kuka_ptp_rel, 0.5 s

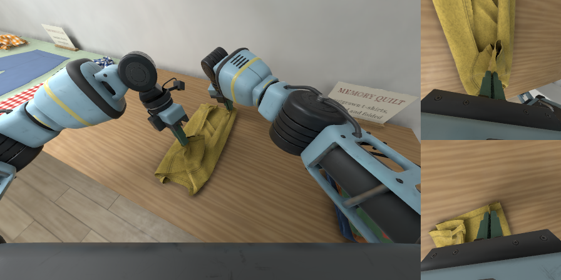R joints 117 -9 -82 28 59 -92 61, 702 -83 839, 18 -32 -93, -44 -87 21, 3. L joints 109 33 -70 103 97 -91 29, 476 84 892, -15 -31 -94, -63 -70 34, 3. Torso joints 336. Base. Head 0 52. Camera 212 0 1229, 62 0 -79, 0 -100 0

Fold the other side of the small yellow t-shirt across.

R: PTP_REL {A1 -1.08, A2 -4.17, A3 -1.75, A4 -6.51, A5 -1.94, A6 2.24, A7 -1.15}
R: GRIP(5.1)
L: PTP_REL {A1 -5.18, A2 2.72, A3 -0.91, A4 -2.06, A5 -0.61, A6 4.66, A7 -14.50}
L: GRIP(5.5)
